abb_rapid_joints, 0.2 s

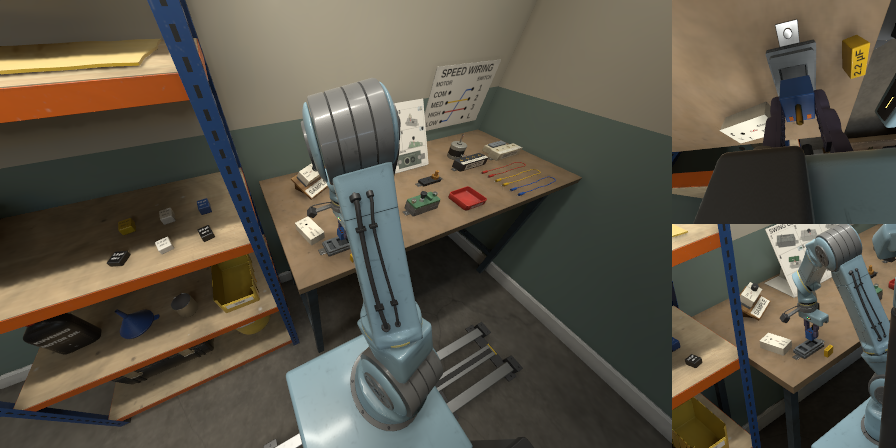R joints -15 22 -32 120 4 49 49, 462 -74 71, 0 0 -100, -100 -2 0, 29. Torso joints 465. Camera 13 151 595, 64 -29 -71, -42 -91 0
MoveAbsJ [-15.3,22.2,-31.9,120.4,4.5,49.0,48.5], vmax, fine, tool0;
g_MoveTo 28.6;
Set_torso [465.0];

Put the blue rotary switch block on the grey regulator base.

MoveAbsJ [-14.8,23.2,-31.4,121.5,6.6,46.6,49.1], vmax, fine, tool0;
g_MoveTo 18.0;
